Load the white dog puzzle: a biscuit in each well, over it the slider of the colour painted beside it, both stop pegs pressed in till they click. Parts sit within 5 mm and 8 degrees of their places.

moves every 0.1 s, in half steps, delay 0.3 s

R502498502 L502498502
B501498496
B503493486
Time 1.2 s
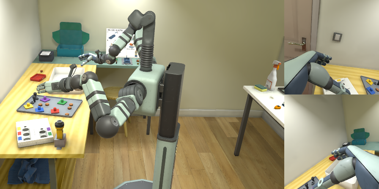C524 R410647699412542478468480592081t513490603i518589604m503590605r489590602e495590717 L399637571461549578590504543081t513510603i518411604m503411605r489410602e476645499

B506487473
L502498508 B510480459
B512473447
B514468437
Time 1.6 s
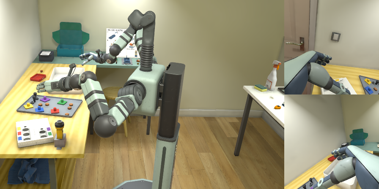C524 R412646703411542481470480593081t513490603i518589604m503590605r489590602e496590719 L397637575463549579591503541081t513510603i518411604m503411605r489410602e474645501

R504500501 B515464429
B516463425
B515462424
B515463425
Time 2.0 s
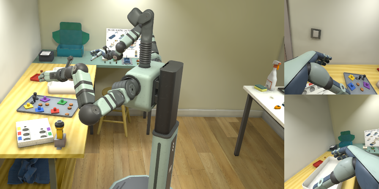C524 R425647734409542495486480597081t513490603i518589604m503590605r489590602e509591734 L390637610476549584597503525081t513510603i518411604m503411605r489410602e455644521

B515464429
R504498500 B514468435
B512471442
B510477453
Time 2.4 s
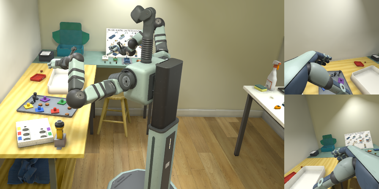C524 R452647771411542515507480598081t513490603i518589604m503590605r489590602e533590751 L390637658495549587600503503081t513510603i518411604m503411605r489410602e434645556

B508484467
B504491481
hold
hold
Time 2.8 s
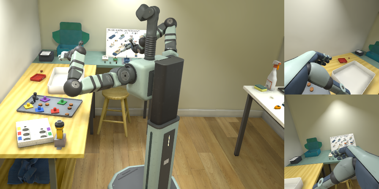C524 R477647794414542530523480595081t513490603i518589604m503590605r489590602e556590762 L397637693510549586599504487081t513510603i518411604m503411605r489410602e422645590

hold
hold
hold
hold
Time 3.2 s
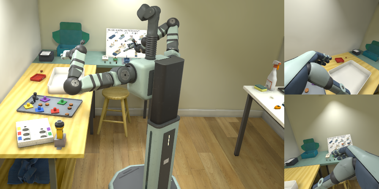C524 R478646794415542531525480595081t513490603i518589604m503590605r489590602e558590762 L397637694511549587599504485081t513510603i518411604m503411605r489410602e421645592

hold
hold
hold
hold
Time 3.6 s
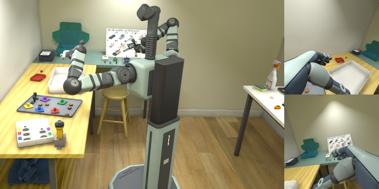C524 R478647795415542531525480595081t513490603i518589604m503590605r489590602e558590762 L397637695511549586599503485081t513510603i518411604m503411605r489410602e421645592

hold
E513499
E540497
E575494
E606492
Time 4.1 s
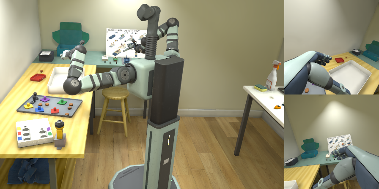C524 R478647795415542531525480595081t513490603i518589604m503590605r489590602e558590762 L397637695511549586599503485081t513510603i518411604m503411605r489410602e421645592

E627490
E633490
E622491
E596493
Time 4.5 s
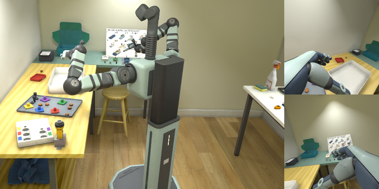C524 R478647795415542531525480595081t513490603i518589604m503590605r489590602e558590762 L397637695511549586599503485081t513510603i518411604m503411605r489410602e421645592

E559496
hold
hold
hold
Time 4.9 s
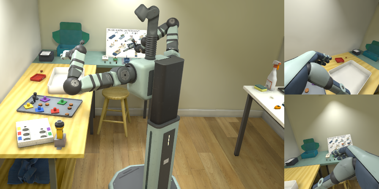C524 R478646795415542531525480595081t513490603i518589604m503590605r489590602e558590762 L397637695511549586599503485081t513510603i518411604m503411605r489410602e421645592

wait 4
Li499500500m500506500r500501500
Li498500500m500528495r500517501
Li496500500m501547477r501544490
Li496500500m502542464r502553464
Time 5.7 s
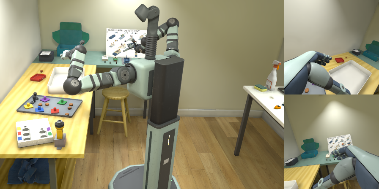C524 R478647795415542531525480595081t513490603i518589604m503590605r489590602e558590762 L397637695511549586599503485081t513510603i518411604m503411605r489410602e421645592

Lm503523467r502536457
Lr501512467
Lm500502493
Lm500500495r500499494
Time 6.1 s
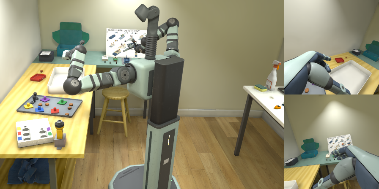C524 R478647795415542531525480595081t513490603i518589604m503590605r489590602e558590762 L397637695511549586599503485064t513510603i514411604m504457584r490455590e421645592

L500502498500498500500t500499501i500502501
L491520494496492499500t500495501i500505501m500500498
L478540488493484496500t500492501i500508501
L469556484489476495500t500489501i500510500
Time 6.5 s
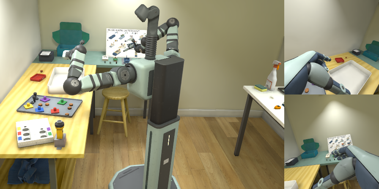C524 R478647795415542531525480595081t513490603i518589604m503590605r489590602e558590762 L397637695511549586599503485060t513511603i513412604m505464564r491467557e421645592

L465562481487470495500t500490501i500510500
L465562481485466494500t500493499i500510500
L467560484485464492500t500494499i500505500
L471556485485464492500t500493499i500504500
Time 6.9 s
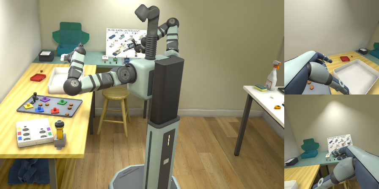C524 R478646795415542531525480595081t513490603i518589604m503590605r489590602e558590762 L392645693503553585600501496048t513503605i513422606m505463562r491466555e421646592

L471552485485466494500t500497500i500505500
L470550487485466494500t500484499i501519497m500500498r500500498
L472552489485466492500t499500500i500501500m499500500r501500500
L472552487485466492500t500499500i500498500m500500501r500500501e482426564
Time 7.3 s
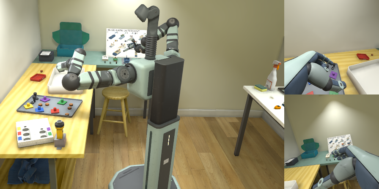C524 R478646795415542531525480595081t513490603i518589604m503590605r489590602e558590762 L384658689486562577598496521034t513493605i513430605m505463562r491466555e418639596

L470552487485466492500t500504500i499491501m500500501r500500501e488422573
L469550484485464494500e490424584
L471554485485464492500e491436595
L468558486485466492500e495446604
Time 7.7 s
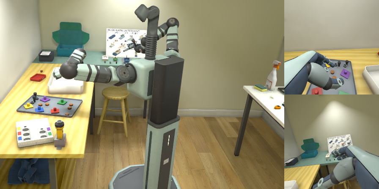C524 R478647795415542531525480595081t513490603i518589604m503590605r489590602e558590762 L375671686470572563588495548026t512488605i513436605m505464562r492466555e413622611

L468566488485466492500e497462614
L469574492485466494500e498480625
L470582495487468495500e499500630
L475580500491480496500e497520602
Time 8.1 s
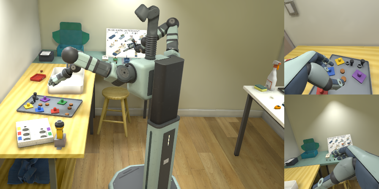C524 R478646795415542531525480595081t513490603i518589604m503590605r489590602e558590762 L369682683461578548575496566028t513489605i513433605m505464562r492466556e412612626

L481574502e492536566
L489560501
L494542501
L498522501
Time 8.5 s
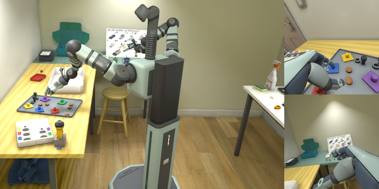C524 R478647795415542531525480595081t513490603i518589604m503590605r489590602e558590762 L362699682456584532559500581028t513489604i513433605m505464562r492466556e412612650

hold
hold
hold
hold
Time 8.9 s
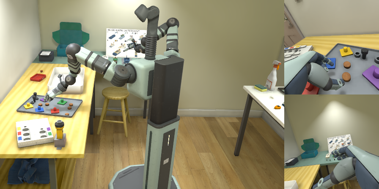C524 R478646795415542531525480595081t513490603i518589604m503590605r489590602e558590762 L360709682456584532559500581028t513489604i513433605m505464562r492466556e410618655

hold
L502496499
hold
hold
hold
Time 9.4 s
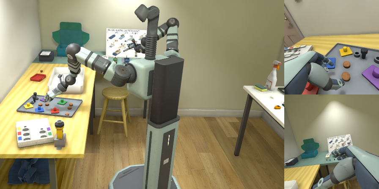C524 R478647795415542531525480595081t513490603i518589604m503590605r489590602e558590762 L360709682456584532559500581028t513489604i513433605m505464562r492466556e410618655

L492512508t500496500i500504500
L484528517t500494500i500505500
L481540518500500502500i500505500
L484542515t500495500i500505500
L492534508t500496500i500506500
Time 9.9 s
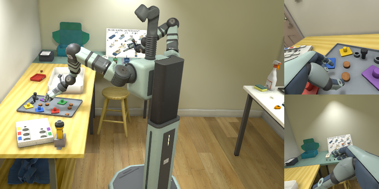C524 R478646795415542531525480595081t513490603i518589604m503590605r489590602e558590762 L359711684456584532559500581025t513487605i513435605m505464562r492466556e410620658

L500522502t500496500i500506500
Lt500496500i500506500
L502502499t500496500i500506500
Lt499498500
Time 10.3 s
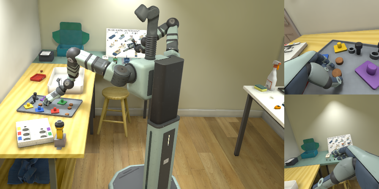C524 R478647795415542531525480595081t513490603i518589604m503590605r489590602e558590762 L356718686456584531559501581017t513482605i513440606m505464562r492466556e409626662

Lt500496499i501505499
Lt500491498i501509497m500500498r500500498
Lt500488497i502511496m500500497
Lt500488497r500500497
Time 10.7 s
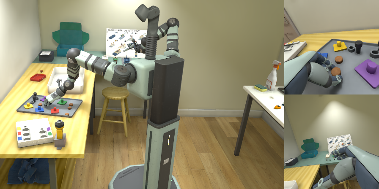C524 R478646795415542531525480595081t513490603i518589604m503590605r489590602e558590762 L356719686455584532559501581013t513480605i513445606m505464562r492466556e409627662

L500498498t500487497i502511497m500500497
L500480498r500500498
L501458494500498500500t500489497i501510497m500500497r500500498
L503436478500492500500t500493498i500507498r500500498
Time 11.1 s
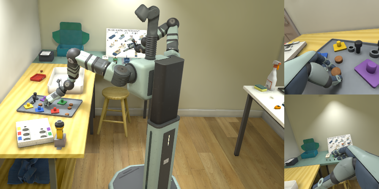C524 R478647795415542531525480595081t513490603i518589604m503590605r489590602e558590762 L356719687455584532559500581011t514479605i513446605m505463560r492466553e409627662

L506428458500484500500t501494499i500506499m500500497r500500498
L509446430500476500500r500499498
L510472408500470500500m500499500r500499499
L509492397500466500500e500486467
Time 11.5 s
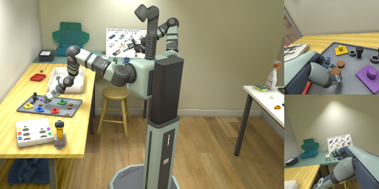C524 R478647795415542531525480595081t513490603i518589604m503590605r489590602e558590762 L356710683454584530555500583011t513479604i513446605m505463556r492466550e410618657

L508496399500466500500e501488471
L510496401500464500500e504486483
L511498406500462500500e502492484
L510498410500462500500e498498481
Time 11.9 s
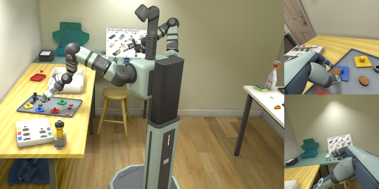C524 R478646795415542531525480595081t513490603i518589604m503590605r489590602e558590762 L357705667450584521539500592012t513479605i513445606m505463555r492465549e410615650

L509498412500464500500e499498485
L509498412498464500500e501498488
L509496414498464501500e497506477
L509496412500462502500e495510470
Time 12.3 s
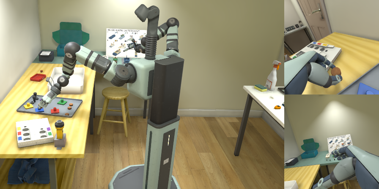C524 R478646795415542531525480595081t513490603i518589604m503590605r489590602e558590762 L359704644446584506509499600012t513479605i513445606m505463556r492465549e411613643

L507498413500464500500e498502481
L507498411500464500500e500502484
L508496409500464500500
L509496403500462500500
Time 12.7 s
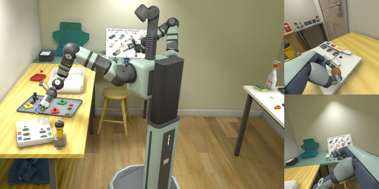C524 R478646795415542531525480595081t513490603i518589604m503590605r489590602e558590762 L360704625446584491483500598012t513479605i513445606m505463556r492465549e410613638

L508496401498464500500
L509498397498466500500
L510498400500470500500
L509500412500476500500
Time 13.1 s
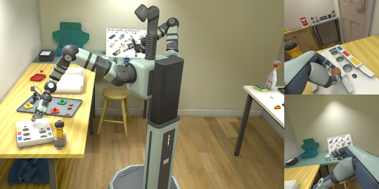C524 R478647795415542531525480595081t513490603i518589604m503590605r489590602e558590762 L361704607450584479460499592012t513479605i513445606m505463556r492465549e410615633

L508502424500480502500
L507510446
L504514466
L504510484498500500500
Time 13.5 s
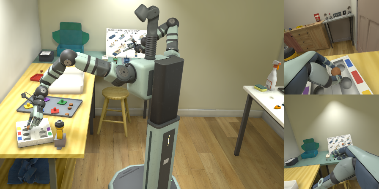C524 R478646795415542531525480595081t513490603i518589604m503590605r489590602e558590762 L363705584457584467439500580012t513478605i513445606m505463556r492465549e410620623

hold
hold
L502496500
L502500499
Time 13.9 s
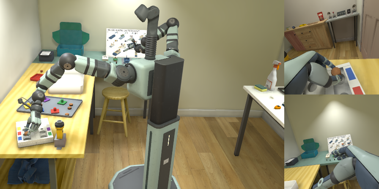C524 R478646795415542531525480595081t513490603i518589604m503590605r489590602e558590762 L363707578458584465437500578012t513478605i513445606m505463556r492465549e410622621

L498514500
L496528501
L498530501
L500524500
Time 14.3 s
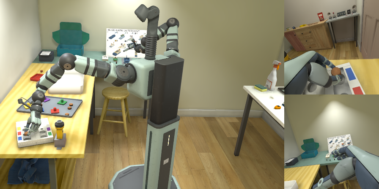C524 R478646795415542531525480595081t513490603i518589604m503590605r489590602e558590762 L363708578458584465437500578012t513478605i513445606m505463556r492465549e409623622

L502512499
hold
hold
hold
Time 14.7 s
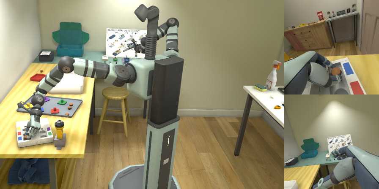C524 R478647795415542531525480595081t513490603i518589604m503590605r489590602e558590762 L362714578458584465437500578012t513478605i513445606m505463556r492465549e408627623

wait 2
L504498501
L503498503
hold
L502496500
hold
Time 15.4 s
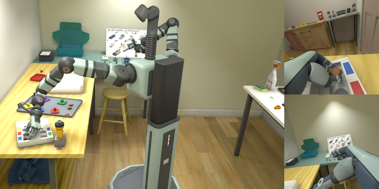C524 R478646795415542531525480595081t513490603i518589604m503590605r489590602e558590762 L362714578458584465437500578012t513478605i513445606m505463556r492465549e408628623

hold
Lt500497499i500503499
L502500500t499500500i500501500
Lt500501500i500499500
hold
L504498499t500501500i500499500
Lt500501500i500499500
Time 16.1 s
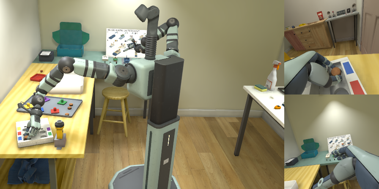C524 R478647795415542531525480595081t513490603i518589604m503590605r489590602e558590762 L362714578458584465437500578013t513479605i512444606m505463556r492465549e407628623

L504498501t500505500i500495500
L501496504t500508500i500491500m500501503r500501503
L498488508t500510500i500490499m500501504r500501504
L498480510t500506500m500500504r500501505
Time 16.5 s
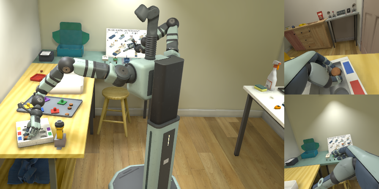C524 R478647795415542531525480595081t513490603i518589604m503590605r489590602e558590762 L362714578458584465437500578015t513481605i513443606m505462556r492465549e408628623

L500466508t500502500m500500503
L501452511i500499500m500500503r500500502
L500442535502506500500
L497444563502514500500e511450531
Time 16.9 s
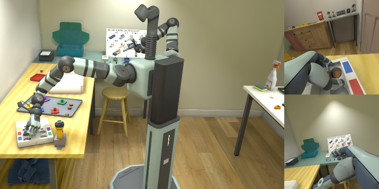C524 R478647795415542531525480595081t513490603i518589604m503590605r489590602e558590762 L361711580458584465437500578029t513490605i513433605m505463560r492466554e408625624

L493466589500520500500e505460555
L491488605500524500500e499478564
L489504611500528500500
L490506609500530500500
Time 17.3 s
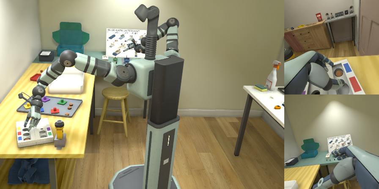C524 R478646795415542531525480595081t513490603i518589604m503590605r489590602e558590762 L360701589455584469442499582029t513489605i513432605m505463562r492466555e410615629

L492504607500532500500
L492504609502534500500
L492504609502534500500
L489504611500536500500
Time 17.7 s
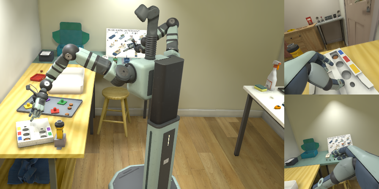C524 R478647795415542531525480595081t513490603i518589604m503590605r489590602e558590762 L358701610450584477458500591029t513489605i513432605m505463562r492466555e410614638

L490504609500536500500
L490504609500534500500
L490504607502532500500
L488504608502530500500
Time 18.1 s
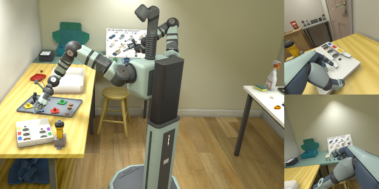C524 R478647795415542531525480595081t513490603i518589604m503590605r489590602e558590762 L355702637446584492485500599029t513489605i513432605m505463562r492466555e412613653

L488504608500528500500
L488506606500526500500
L491506595500522500500
L491508578502516500500
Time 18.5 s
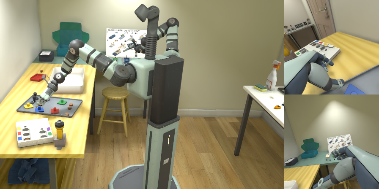C524 R478646795415542531525480595081t513490603i518589604m503590605r489590602e558590762 L353704660446584505508500600029t513489605i513432605m505463562r492466555e415615666

L494514556502510500500
L498516533
L501512515
hold
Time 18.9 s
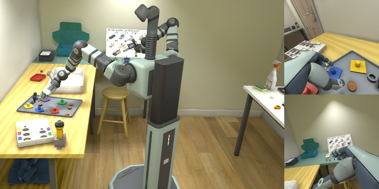C524 R478647795415542531525480595081t513490603i518589604m503590605r489590602e558590762 L350706680447584512522499598029t513489605i513432605m505463562r492466555e417619675

hold
hold
hold
L500498498
